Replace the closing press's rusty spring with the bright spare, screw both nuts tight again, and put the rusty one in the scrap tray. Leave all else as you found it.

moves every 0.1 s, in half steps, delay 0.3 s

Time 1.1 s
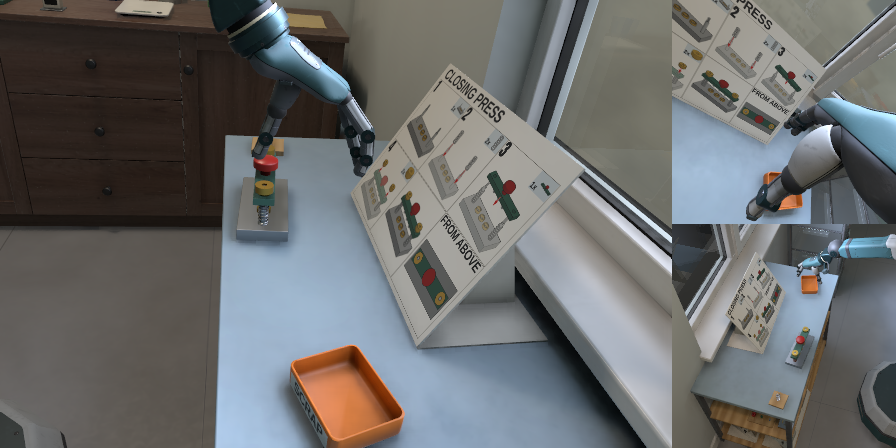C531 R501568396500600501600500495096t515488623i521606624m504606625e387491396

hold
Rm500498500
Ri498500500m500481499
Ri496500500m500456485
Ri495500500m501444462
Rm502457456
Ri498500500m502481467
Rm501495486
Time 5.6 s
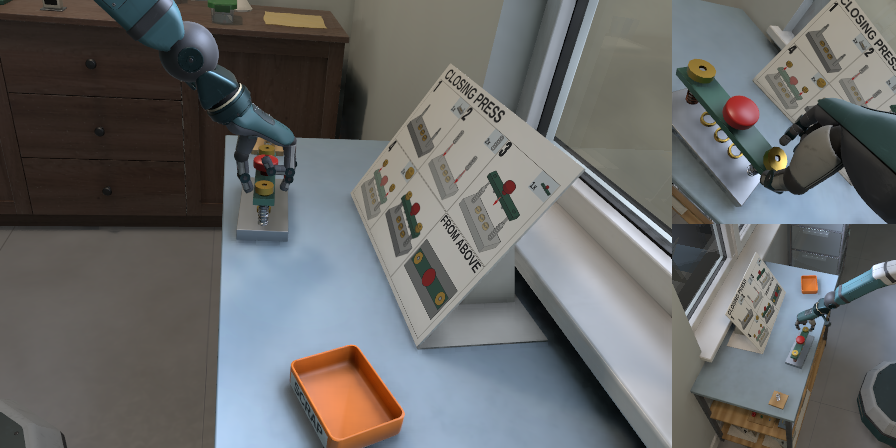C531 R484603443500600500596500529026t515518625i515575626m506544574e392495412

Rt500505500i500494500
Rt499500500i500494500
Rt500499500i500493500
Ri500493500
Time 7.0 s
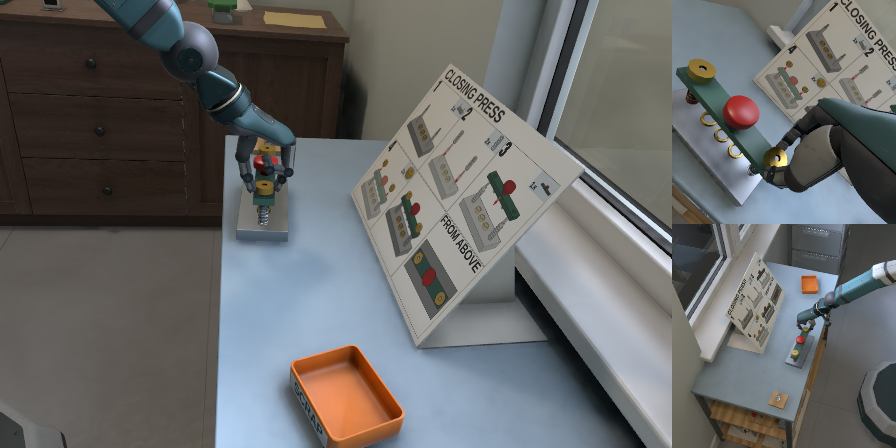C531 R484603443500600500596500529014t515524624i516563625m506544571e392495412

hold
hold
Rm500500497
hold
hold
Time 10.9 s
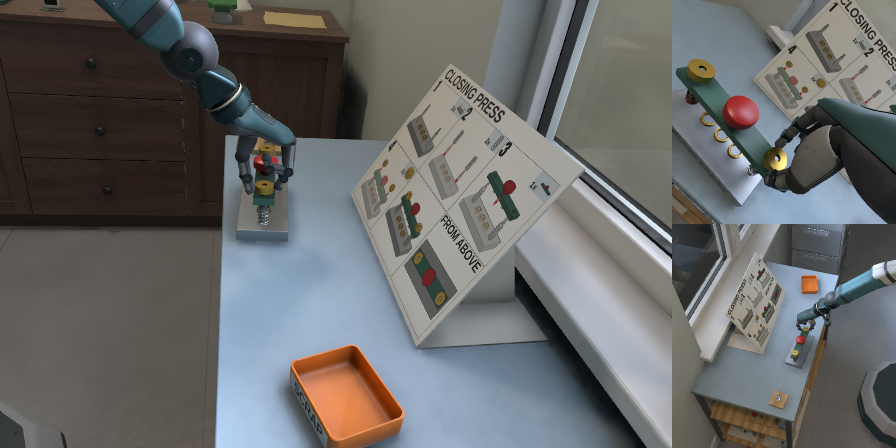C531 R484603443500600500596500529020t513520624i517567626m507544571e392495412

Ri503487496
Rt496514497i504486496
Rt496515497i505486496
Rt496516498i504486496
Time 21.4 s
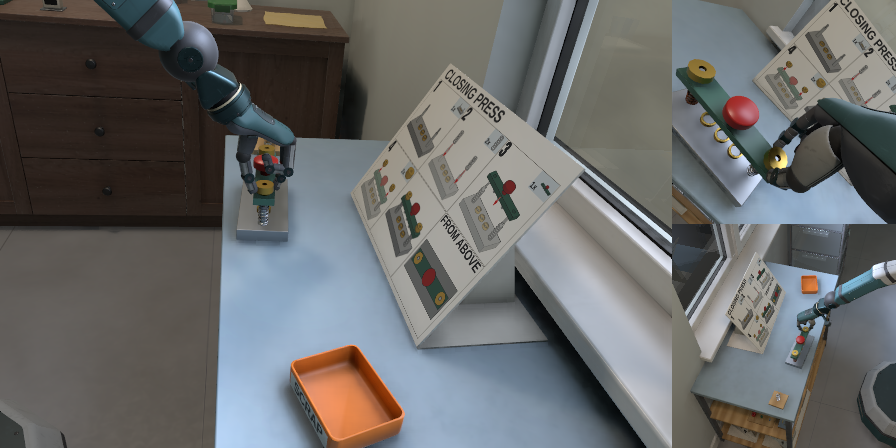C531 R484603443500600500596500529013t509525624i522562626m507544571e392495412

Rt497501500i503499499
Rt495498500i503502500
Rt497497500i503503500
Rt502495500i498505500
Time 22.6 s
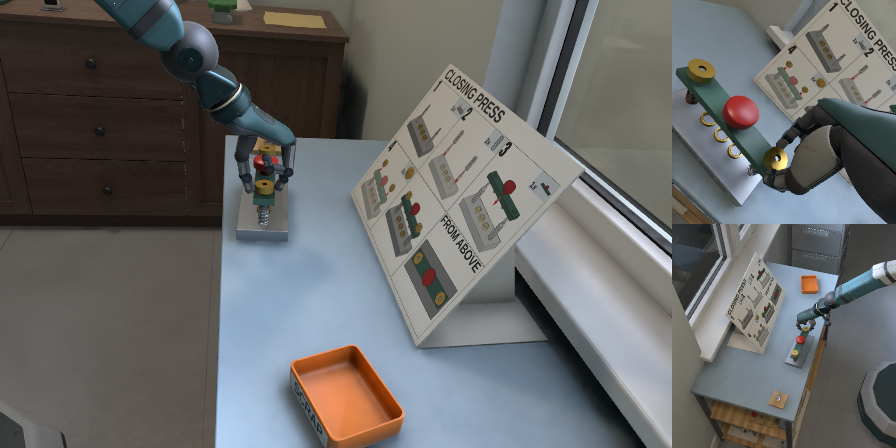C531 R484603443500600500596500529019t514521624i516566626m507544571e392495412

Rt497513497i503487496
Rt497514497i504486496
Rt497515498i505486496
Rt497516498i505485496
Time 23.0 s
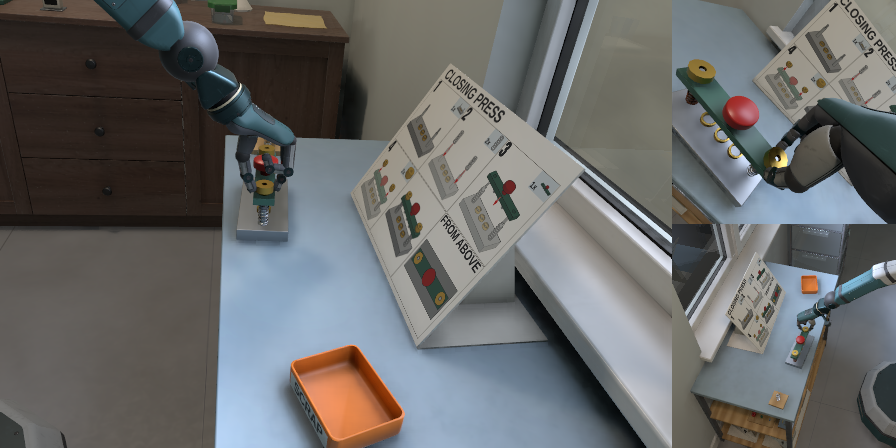C531 R484603443500600500596500529015t514524624i516563626m507544571e392495412

Rt498517498i503485496
Rt499517498i500484496
Rt501516498i498485496
Rt496503500i502497500
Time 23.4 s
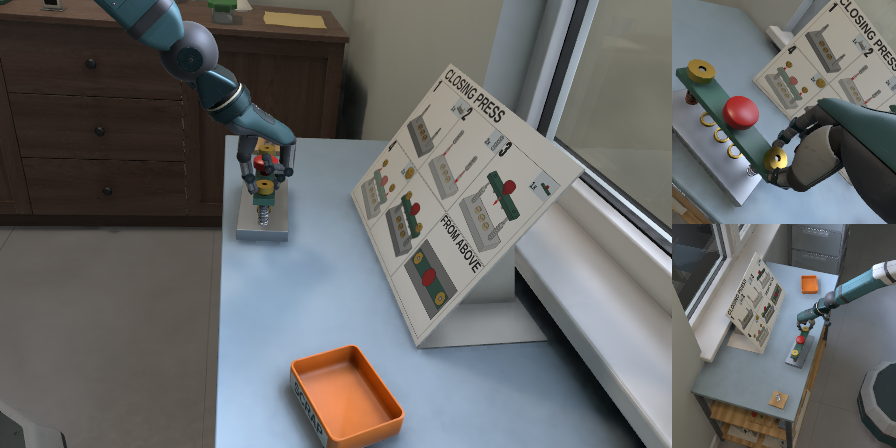C531 R484603443500600500596500529012t508525625i523561626m507544571e392495412

Rt496500499i504500499
Rt495499500i503502500
Rt500496500i501504499
Rt506493500i494507500
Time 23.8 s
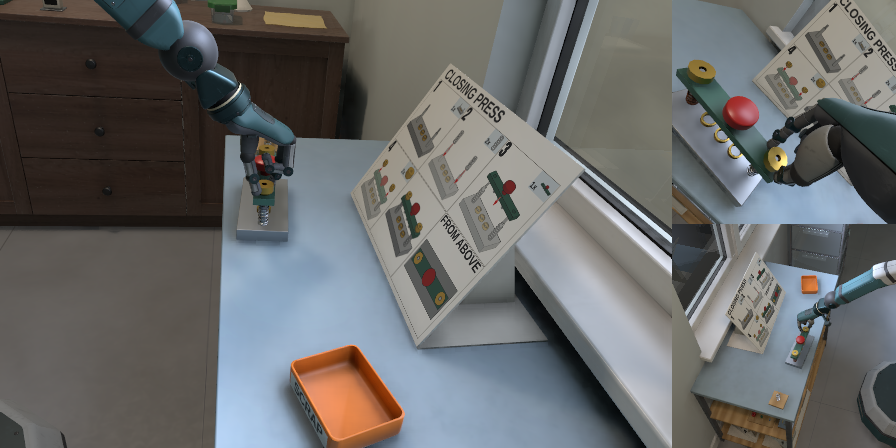C531 R484603443500600500596500529006t501529624i529558627m507544571e392495412

Rt514492500i487508500
Rt516493500i485506500
Rt511498499i489500499
Rt506506499i495493499
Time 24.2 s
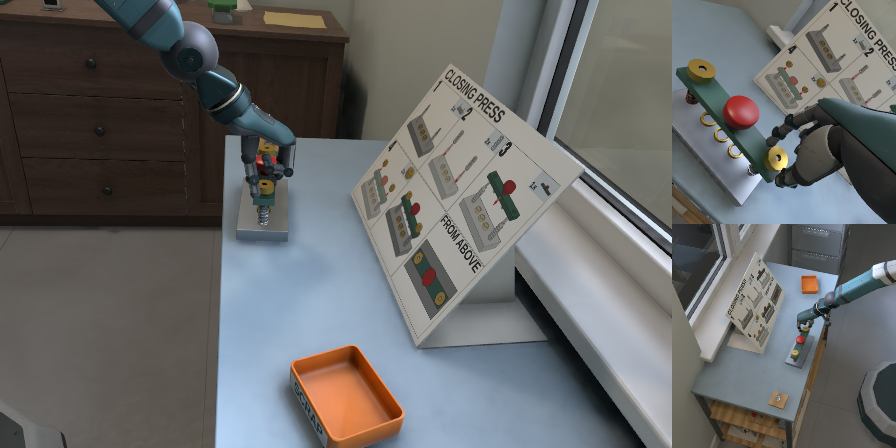C531 R484603443500600500596500529011t499526625i530561626m507544571e392495412

Rt503513498i500487498
Rt502514498i502486497
Rt498513498
Ri503487496
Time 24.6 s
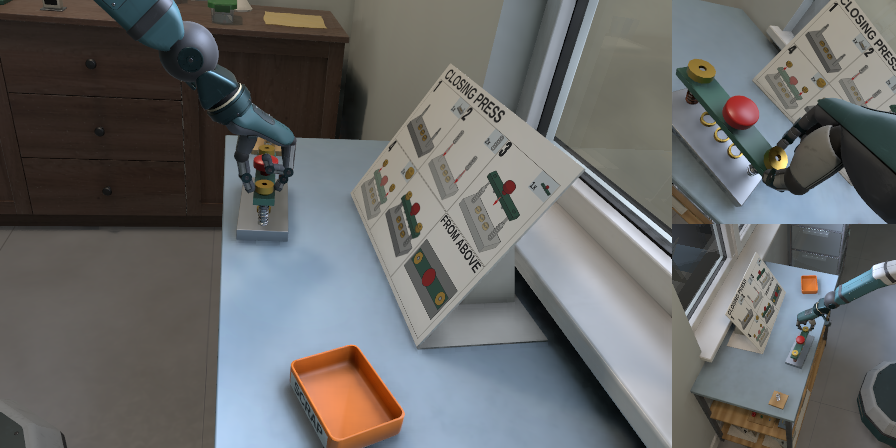C531 R484603443500600500596500529017t514522624i515565626m507544571e392495412

Rt496513497i504487496
Rt496514497i504486496
Rt496515498i504486496
Rt497516498i503485496
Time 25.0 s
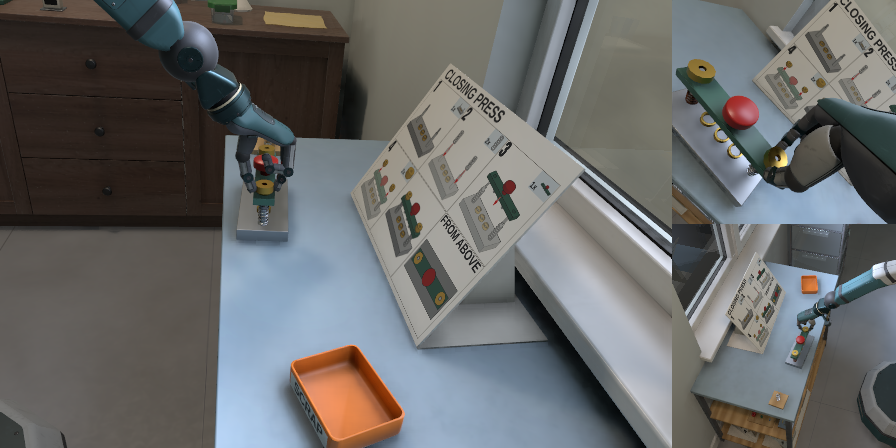C531 R484603443500600500596500529014t513524624i516563626m507544571e392495412

Rt499517498i503485496
Rt501517498i501485496
Rt502516498i498485496
Rt496501500i503499500
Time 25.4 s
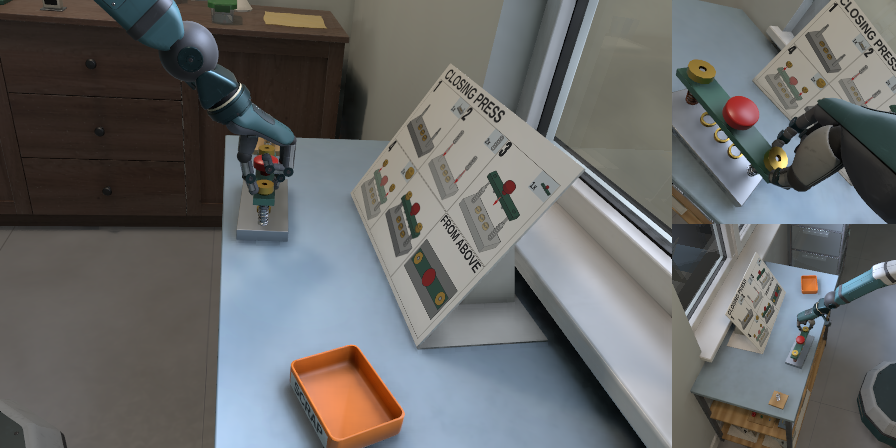C531 R484603443500600500596500529011t506526624i523561626m507544571e392495412

Rt495498500i503502500
Rt497496500i502504500
Rt503493500i497506500
Rt511491500i490508500
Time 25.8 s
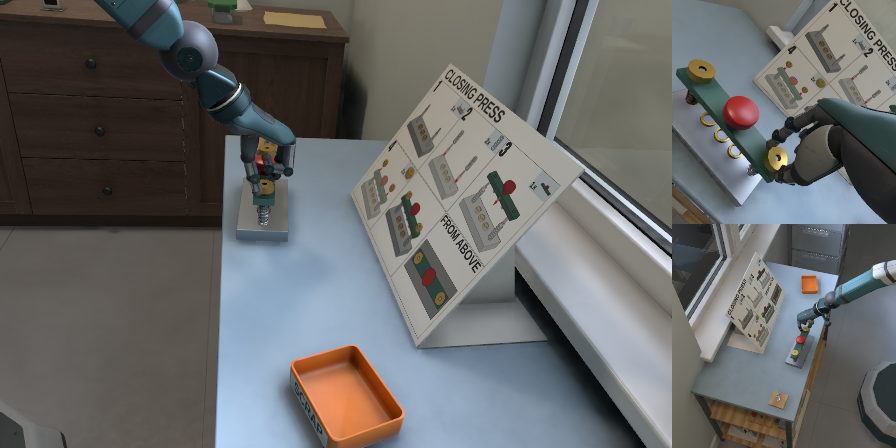C531 R484603443500600500596500529005t500530624i530557626m507544571e392495412

Rt516492500i485507500
Rt514496500i488503500
Rt508503499i493496499
Rt503511498i498489497
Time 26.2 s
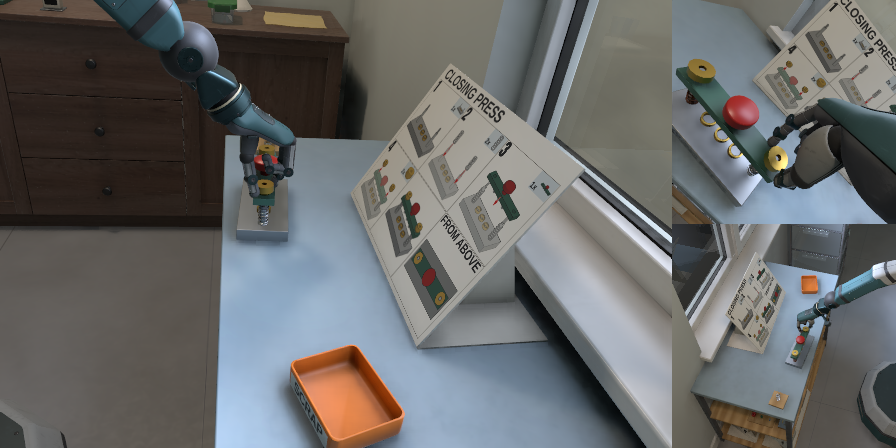C531 R484603443500600500596500529014t501524624i528563626m507544571e392495412

Rt502515498i501485497
Rt498514498i502486497
hold
Rt497513497i504487496
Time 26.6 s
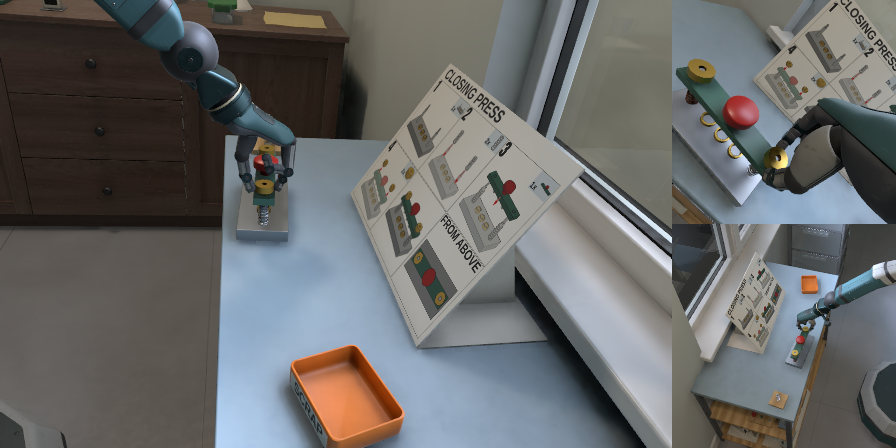C531 R484603443500600500596500529016t515523624i516564626m507544571e392495412

Rt497514497i505486496
Rt497515497
Rt497516498i503485496
Rt498517498i502485496
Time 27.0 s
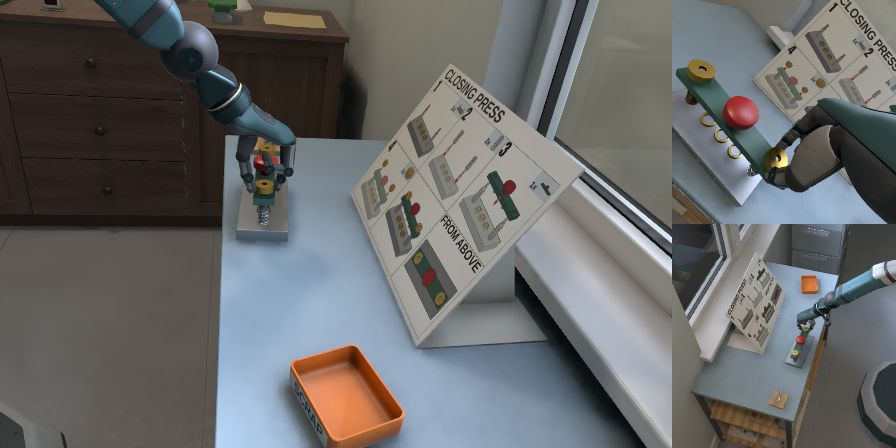C531 R484603443500600500596500529015t513524624i517563626m507544571e392495412

Ri501485496
Rt502516498i499485495
Rt496502500i503498499
Rt495499500i504501500
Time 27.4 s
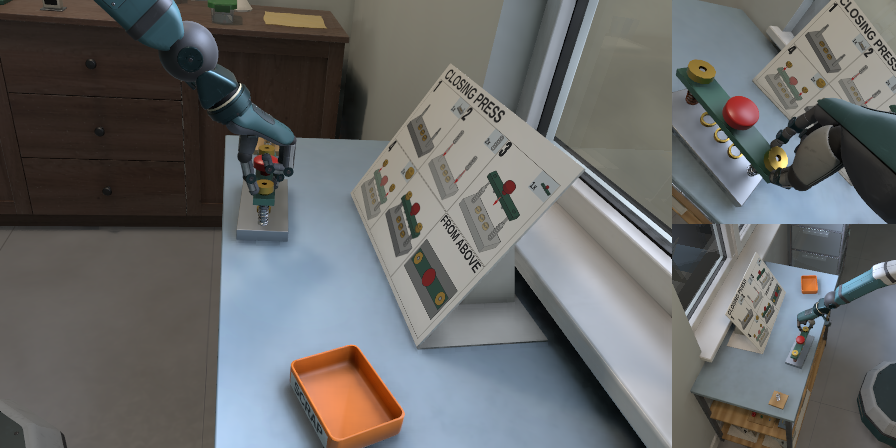C531 R484603443500600500596500529010t505527624i525560627m507544571e392495412

Rt496498500i503503500
Rt501495500i499505500
Rt508492500i492508500
Rt514491500i486508500
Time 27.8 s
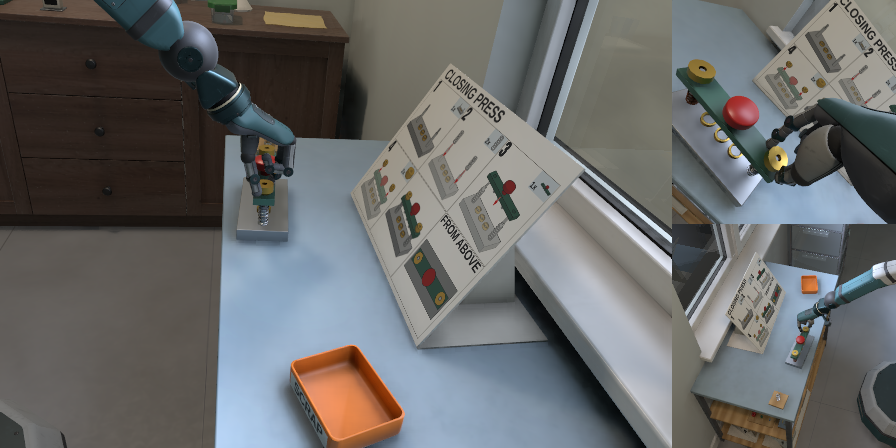C531 R484603443500600500596500529006t499529624i531557626m507544571e392495412

Rt515494500i485506500
Rt511500499i491499499
Rt506508499i497491499
Rt502514498i500485497
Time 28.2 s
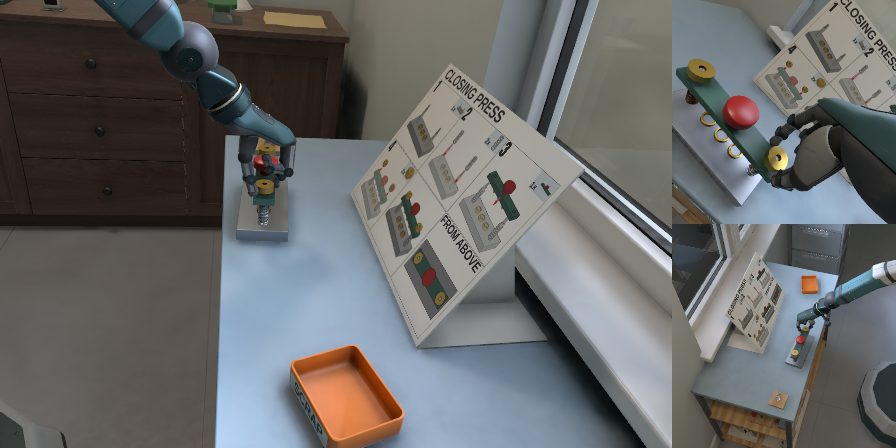C531 R484603443500600500596500529017t505523624i525565626m507544571e392495412

Rt498514498i501486497
Ri502486496
Rt498513497i504487496
Rt498514497i505486496
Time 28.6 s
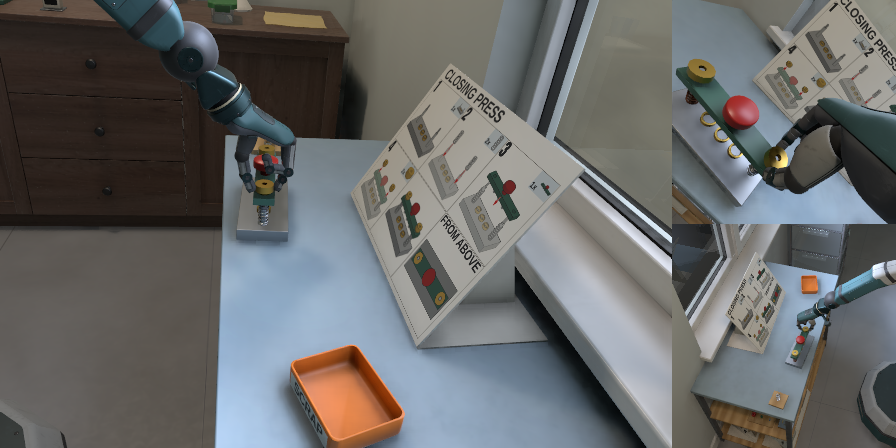C531 R484603443500600500596500529016t515523624i516564626m507544571e392495412

Rt497515497i505486496
Rt496516498i504485496
Rt497517498i503484496
Rt499517498i501484496
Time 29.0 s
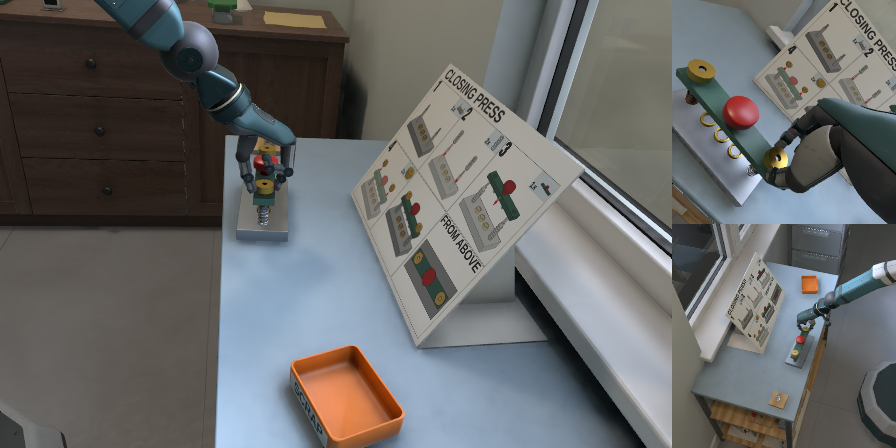C531 R484603443500600500596500529014t511524624i519563626m507544571e392495412

Rt501516498i499485496
Rt496503500i502497500
Rt496500500i503500500
Rt495498500i503502500
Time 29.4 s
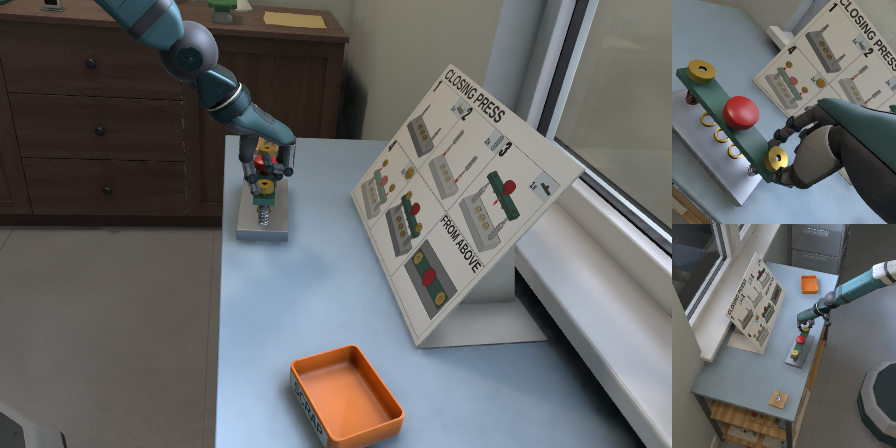C531 R484603443500600500596500529007t503529624i528558626m507544571e392495412

Rt499497500i502503499
Rt505493500i495507499
Rt513492500i489508500
Rt516493500i485507500
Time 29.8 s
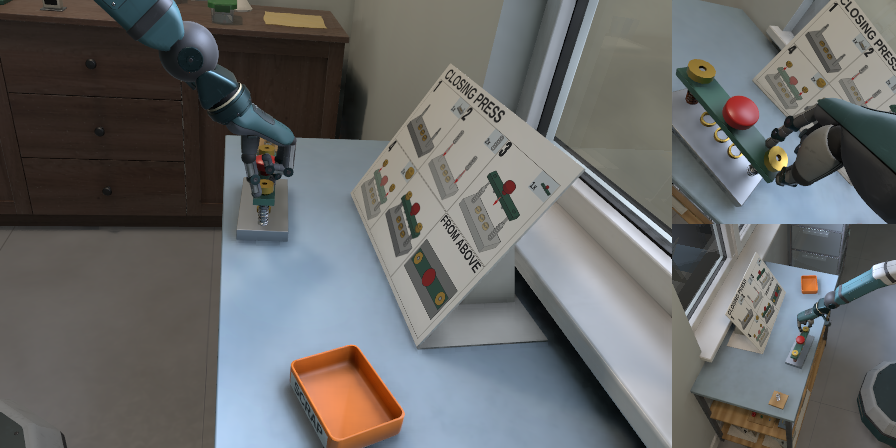C531 R484603443500600500596500529008t497528624i532558626m507544571e392495412

Rt512497500i488502500
Rt507505499i494495499
Rt503512498i499488498
Rt502515497i501485497
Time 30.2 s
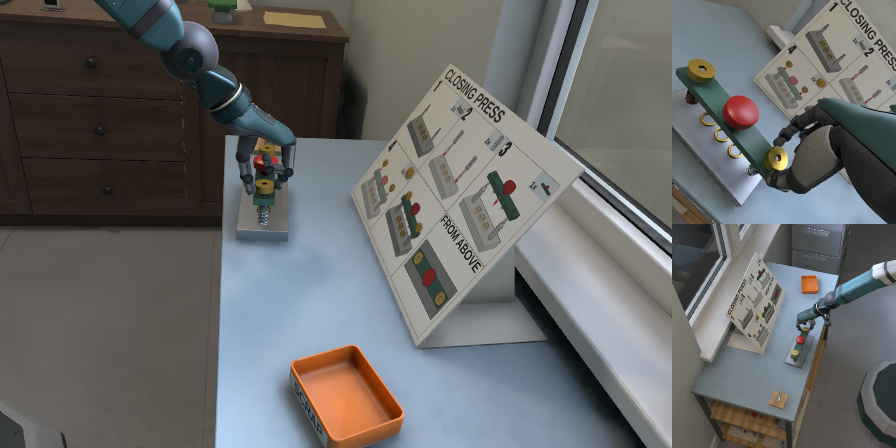C531 R484603443500600500596500529019t511521625i519567626m507544571e392495412

Rt498513498i502486497
Ri503487496
Rt497513497i504487496
Rt497514497i505486496
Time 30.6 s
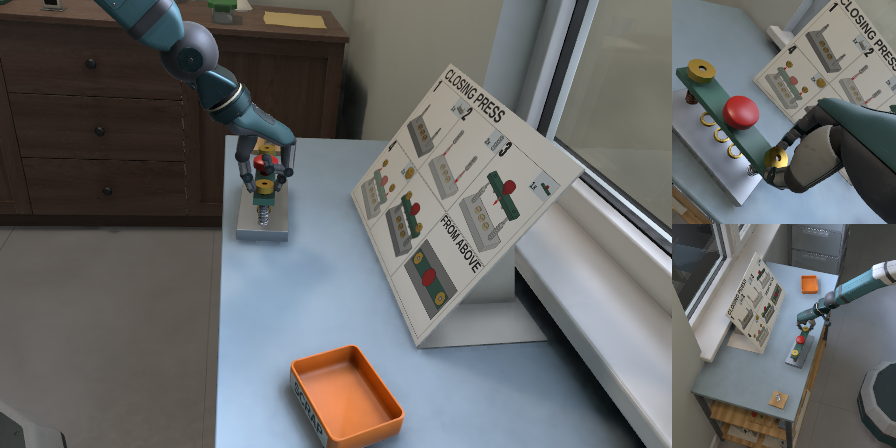C531 R484603443500600500596500529015t514524624i515563626m507544571e392495412

Rt496515497i504486496
Rt497516498i503485496
Rt498517498i501485496
Rt500517498i501484496
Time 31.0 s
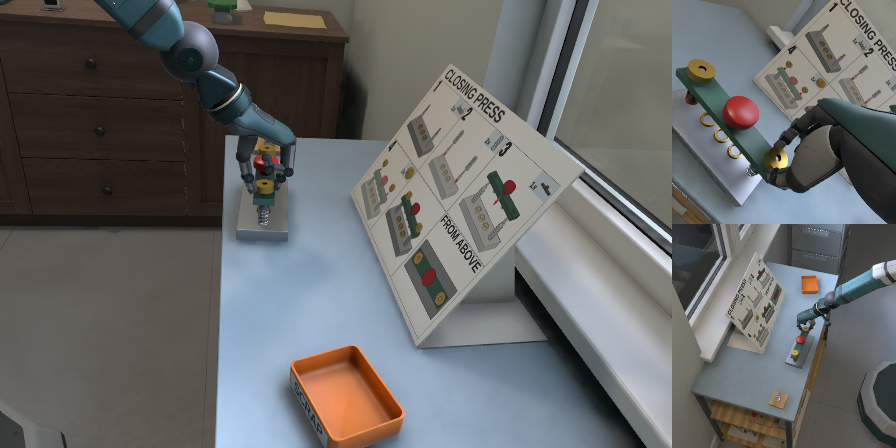C531 R484603443500600500596500529013t509525624i522562626m507544571e392495412

hold
Rt496502500i504498499
Rt495499500i503502500
Rt496498500
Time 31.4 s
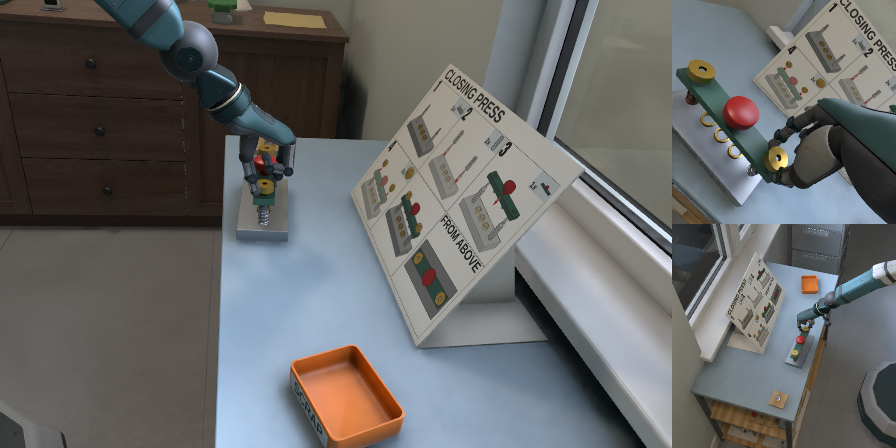C531 R484603443500600500596500529007t502529624i528558626m507544571e392495412

Rt502495500i498505500
Rt510492500i491508500
Rt516492500i486508500
Rt514495500i486504500
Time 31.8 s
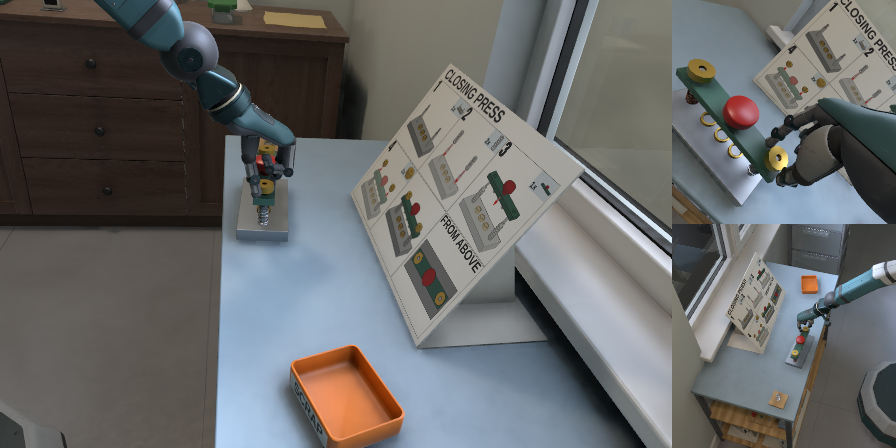C531 R484603443500600500596500529008t497528624i532559626m507544571e392495412

Rt509501499i492498499
Rt504509499i497490498
Rt502514498i501486497
Rt499513498i502486497
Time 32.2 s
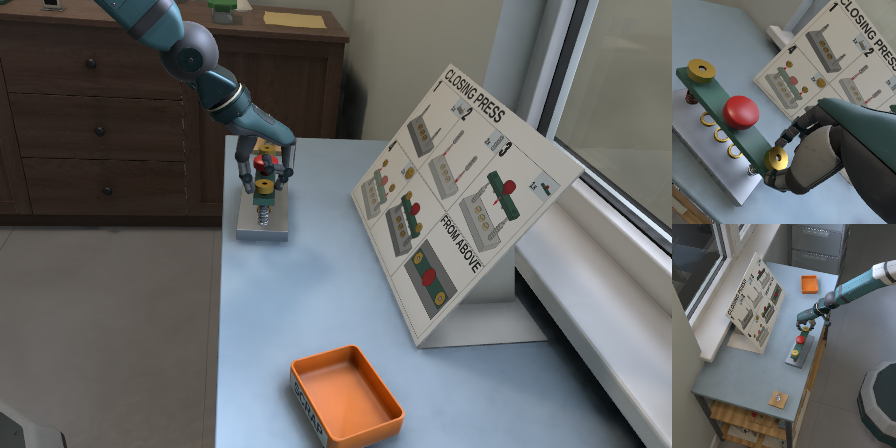C531 R484603443500600500596500529020t513521624i517567626m507544571e392495412

Rt498513498
Rt497513497i503487496
Rt497514497i504487496
Rt496515497i504486496
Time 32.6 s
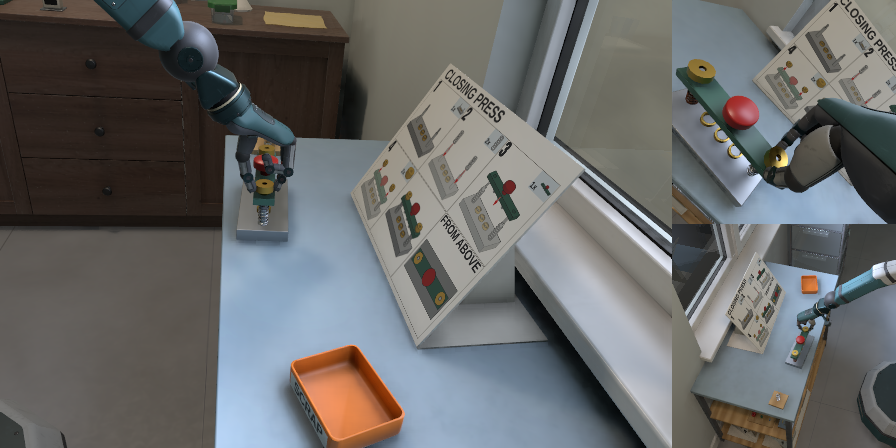C531 R484603443500600500596500529014t514524624i516563626m507544571e392495412

Rt497516498i504486496
Rt498516498i503485496
Rt499517498i501485496
Ri499485496
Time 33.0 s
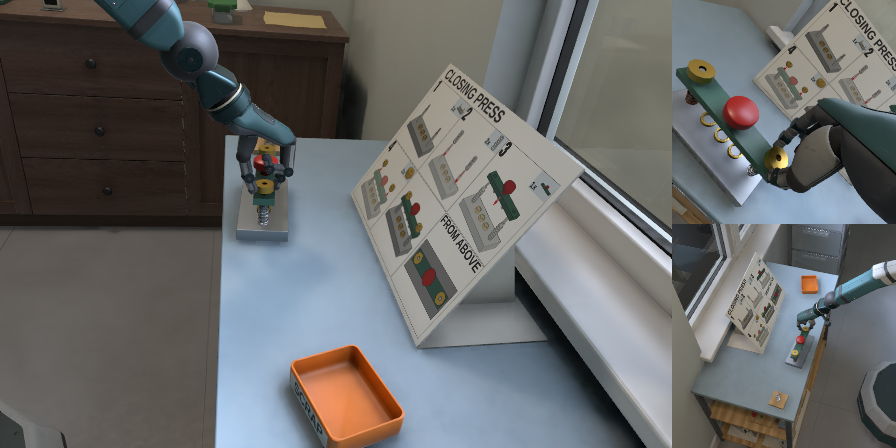C531 R484603443500600500596500529012t508525624i522561626m507544571e392495412

Rt496503500i503497500
Rt495500500i504500500
Rt495498500i504502500
Rt499496500i500504499
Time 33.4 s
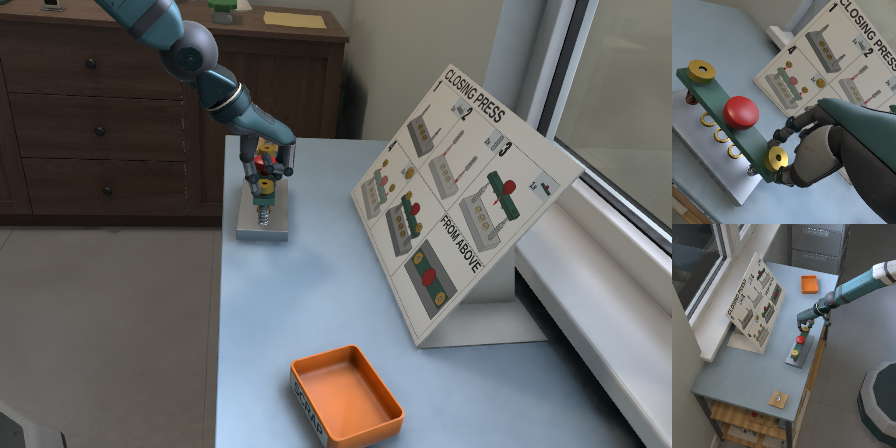C531 R484603443500600500596500529006t502529624i528558626m507544571e392495412

Rt507493500i494507500
Rt514492500i487508500
Rt516493500i485506500
Rt511498499i489501499
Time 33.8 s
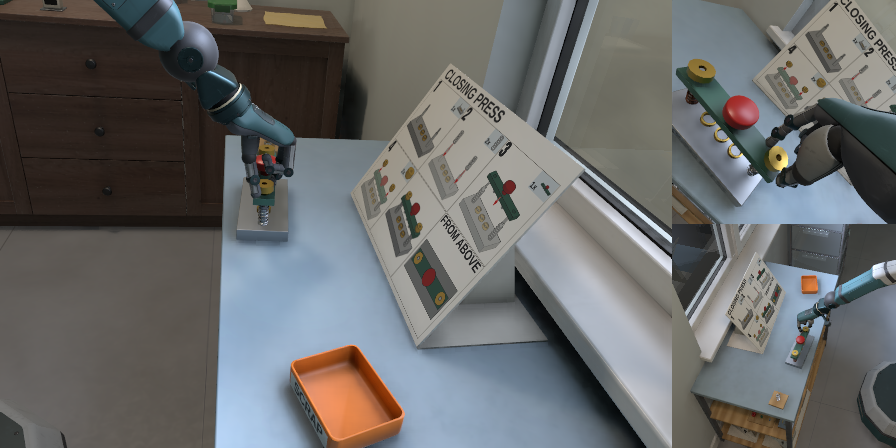C531 R484603443500600500596500529010t498527624i531560626m507544571e392495412

Rt506506499i496493499
Rt502513498i500487498
Rt502515498i502486497
Rt498513497i502486496
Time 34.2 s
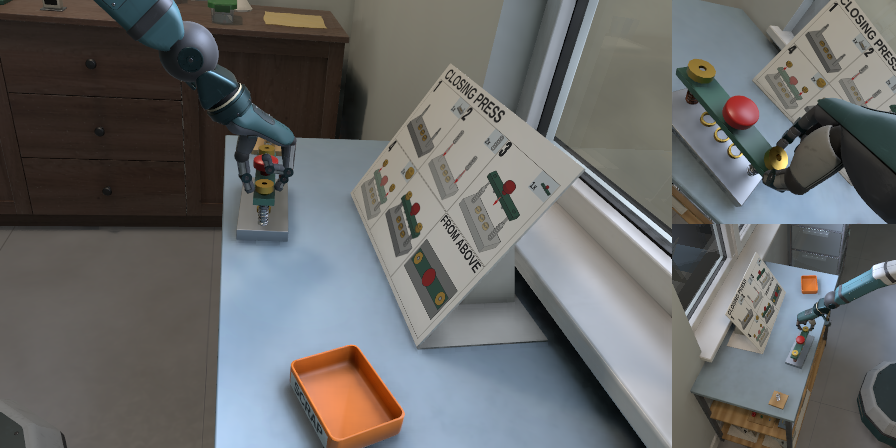C531 R484603443500600500596500529018t514522624i516565626m507544571e392495412

Rt497513497i503487496
Rt496514497i504486496
Rt497515498i505486496
Rt497516498i504485496
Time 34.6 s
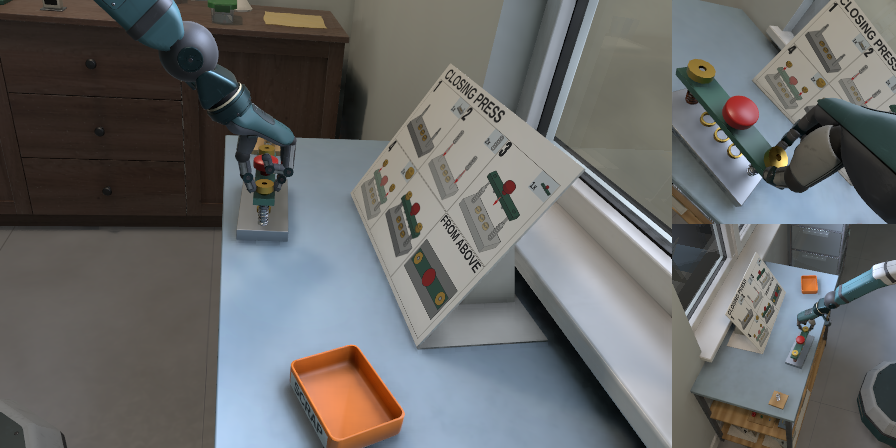C531 R484603443500600500596500529015t514524624i516563626m507544571e392495412

Rt498516498i503485496
Rt499517498i501485496
Ri500485496
Rt503515498i498485496
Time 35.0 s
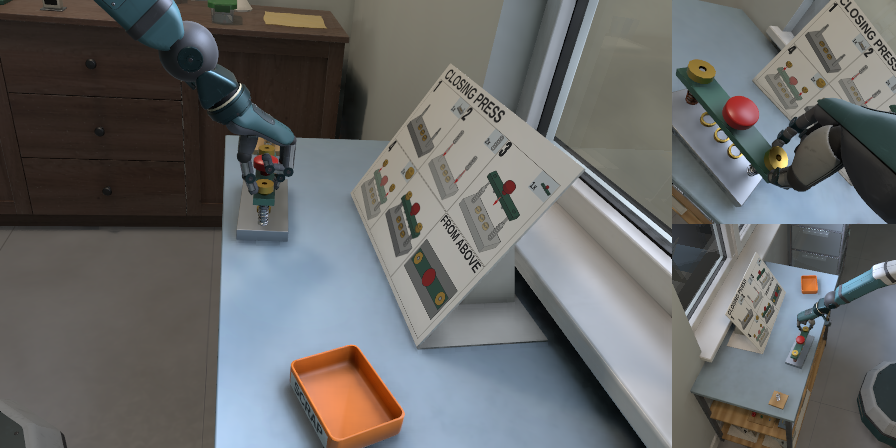C531 R484603443500600500596500529012t507526624i523561626m507544571e392495412

Rt496501500i504499500
Rt495498500i503502500
Rt497496500i502504500
Rt503494500i496507500
